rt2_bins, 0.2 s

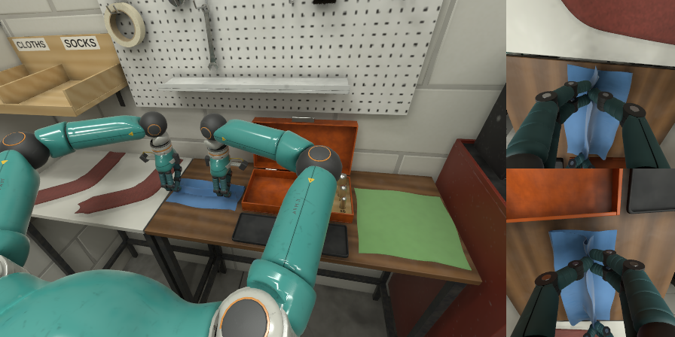R 551 -51 42, 3 0 -100, -100 6 -3, 0, tips 0 -6 143, 12 6 145, -12 6 145. L 561 125 42, 4 0 -100, 100 -2 4, 0, tips 0 6 143, 12 -7 145, -12 -7 145. Base. Camera -34 -280 596, 77 18 -61, 17 -98 -7

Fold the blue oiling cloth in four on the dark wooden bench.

0 125 129 120 129 135 128 255 128 128 128 128 128 128 128 128 128 125 128 120 129 135 128 255 128 128 128 128 128 128 128 128 128 128 128 128
